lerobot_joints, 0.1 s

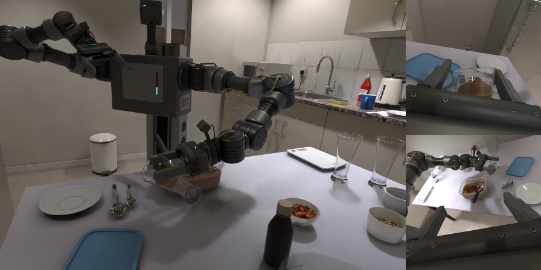R joints 104 29 -56 140 -61 -6 -30, 376 23 362, 24 85 -47, 92 -36 -17, 110. L joints 92 70 -121 95 15 25 -98, 620 354 142, 61 -76 -21, -78 -63 -1, 81. Torso joints 600. Camera 1111 634 404, -91 -30 -29, -33 94 6
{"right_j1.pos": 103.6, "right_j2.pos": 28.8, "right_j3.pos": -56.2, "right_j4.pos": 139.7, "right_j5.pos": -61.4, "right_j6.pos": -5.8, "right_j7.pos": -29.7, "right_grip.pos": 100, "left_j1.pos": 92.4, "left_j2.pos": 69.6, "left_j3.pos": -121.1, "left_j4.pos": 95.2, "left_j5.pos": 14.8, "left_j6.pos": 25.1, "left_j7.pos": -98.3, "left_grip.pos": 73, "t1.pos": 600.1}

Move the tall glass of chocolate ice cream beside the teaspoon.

{"right_j1.pos": 103.6, "right_j2.pos": 28.8, "right_j3.pos": -56.2, "right_j4.pos": 139.8, "right_j5.pos": -61.4, "right_j6.pos": -5.9, "right_j7.pos": -29.6, "right_grip.pos": 100, "left_j1.pos": 91.1, "left_j2.pos": 68.6, "left_j3.pos": -120.6, "left_j4.pos": 98.6, "left_j5.pos": 15.0, "left_j6.pos": 21.1, "left_j7.pos": -98.7, "left_grip.pos": 65, "t1.pos": 600.1}
